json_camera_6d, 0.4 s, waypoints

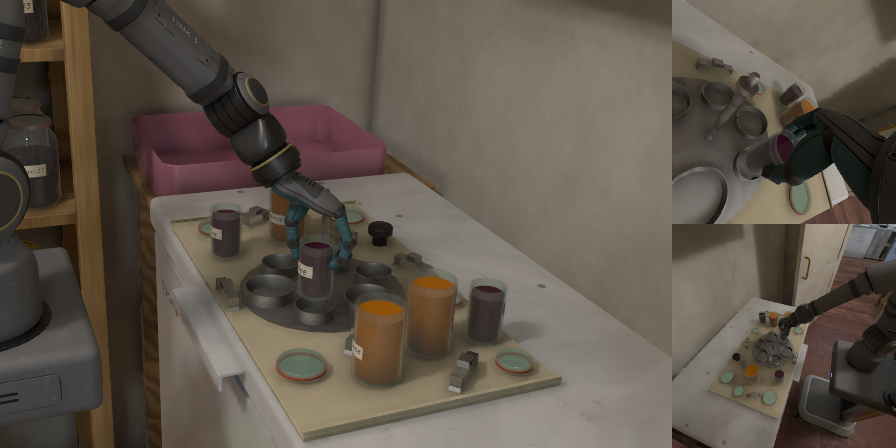R -24 40 1097, -5 92 39, 97 14 -20, 38, tips 13 13 104, 18 64 105, 3 63 105. Base. Camera 562, 5 -92 -39
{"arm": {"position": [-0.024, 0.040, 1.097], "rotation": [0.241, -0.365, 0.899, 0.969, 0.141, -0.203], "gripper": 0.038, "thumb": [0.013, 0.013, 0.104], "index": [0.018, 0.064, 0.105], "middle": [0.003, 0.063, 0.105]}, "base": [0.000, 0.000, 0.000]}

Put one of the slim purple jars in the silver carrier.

{"arm": {"position": [-0.024, 0.044, 1.099], "rotation": [0.241, -0.366, 0.899, 0.969, 0.140, -0.203], "gripper": 0.023, "thumb": [0.015, 0.043, 0.096], "index": [0.017, 0.044, 0.100], "middle": [0.004, 0.052, 0.102]}, "base": [0.000, 0.000, 0.000]}
